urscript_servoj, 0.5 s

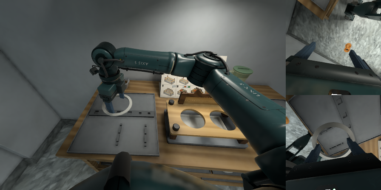R joints 90 6 -83 85 -90 97 15, 437 45 207, 0 -1 -100, 90 -44 1, 85. L joints 108 105 -79 132 106 -113 131, 239 411 276, 1 0 -100, -98 -18 -1, 110. Torso joints 400. Base. Head -10 42. Camera 112 -13 534, 73 -12 -67, -17 -99 0
servoj([1.5787, 0.1100, -1.4533, 1.4895, -1.5768, 1.6944, 0.2659]) # right
rq_move(59) # right
servoj([1.8765, 1.8259, -1.3796, 2.3108, 1.8515, -1.9724, 2.2830]) # left
rq_move(0) # left
set_torso([0.400])
set_base([0.000, 0.000, 0.0000])
set_head([-0.1661, 0.7328])

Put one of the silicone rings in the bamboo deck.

servoj([1.5790, 0.1108, -1.4530, 1.4912, -1.5766, 1.6946, 0.2667]) # right
rq_move(29) # right
servoj([1.8770, 1.8261, -1.3789, 2.3117, 1.8524, -1.9729, 2.2840]) # left
set_base([-0.003, -0.015, -0.0026])
